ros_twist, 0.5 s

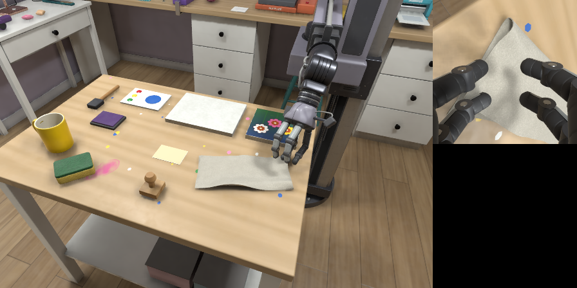R 73 720 806, 13 62 -77, 44 66 61, 29, tips 18 -23 146, 18 23 147, -18 22 147, -18 -22 147. Camera 72 1314 1340, 24 -71 -66, -94 -33 1

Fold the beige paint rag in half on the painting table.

twist: {linear: {x: -0.033, y: -0.060, z: -0.010}, angular: {x: -0.06, y: 0.01, z: 0.00}}
gripper: {position: 0.027}
thumb: {thumb_x: 0.000, thumb_y: 0.004, thumb_z: -0.001}
index: {index_x: 0.000, index_y: -0.006, index_z: -0.002}
middle: {middle_x: 0.000, middle_y: -0.007, middle_z: -0.002}
ring: {ring_x: 0.000, ring_y: 0.007, ring_z: -0.002}
